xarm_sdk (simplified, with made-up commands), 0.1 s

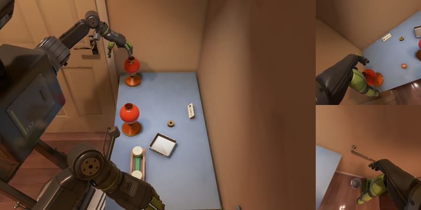R 497 -155 389, 0 0 -100, 100 0 0, 96, tips 15 -12 123, 21 106 124, 4 106 125, -13 107 122, -28 104 102. L 132 561 271, -2 0 -100, -92 -40 2, 90, tips 15 6 124, 24 -99 125, 6 -99 125, -10 -40 66, -22 -39 59. Base. Camera 609 -373 1054, -18 63 -75, 96 29 1
right.set_servo_cartesian([497.2, -155.0, 388.5, -179.9, 0.0, 90.0])
right.set_gripper_position(850)
right.move_thumb(15.0, -12.0, 123.1)
right.move_index(21.1, 105.6, 124.2)
right.move_middle(4.0, 106.3, 125.3)
right.move_ring(-12.5, 106.7, 121.6)
right.move_little(-28.1, 104.4, 102.2)
left.set_servo_cartesian([132.0, 561.4, 271.1, 179.1, 0.4, -66.2])
left.set_gripper_position(796)
left.move_thumb(15.2, 5.7, 124.2)
left.move_index(23.7, -99.1, 125.4)
left.move_middle(6.3, -99.4, 125.0)
left.move_ring(-9.8, -40.3, 66.1)
left.move_little(-21.6, -38.9, 59.4)
base.move(0.0, 0.0, 0.0)

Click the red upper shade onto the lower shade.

finish()
